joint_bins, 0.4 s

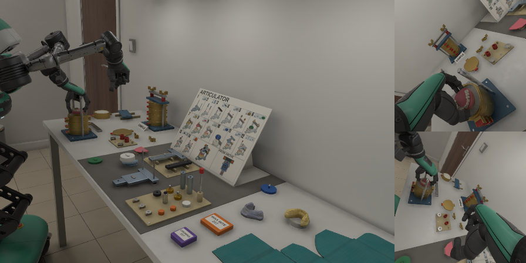R joints 126 40 -94 63 131 -85 -51, 605 -180 263, -1 1 -100, 20 98 1, 26, tips 17 18 107, 16 76 107, 6 44 74, -10 40 66, -22 39 59. L joints 139 28 -108 128 82 -92 114, 427 57 127, -3 9 -100, -94 -34 0, 48, tips 15 -13 124, 24 -76 125, 6 -76 125, -10 -43 56, -22 -41 51. Torso joints 156. Base. Camera 650 -1449 513, 22 93 -31, 98 -21 6

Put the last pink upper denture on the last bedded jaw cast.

128 128 128 128 128 128 128 71 128 128 128 128 128 128 128 128 128 128 128 128 128 128 128 125 127 125 129 124 129 131 88 128 128 128 128 128 128 128 128 128 128 128 128 128 128 128 128 128 128 128
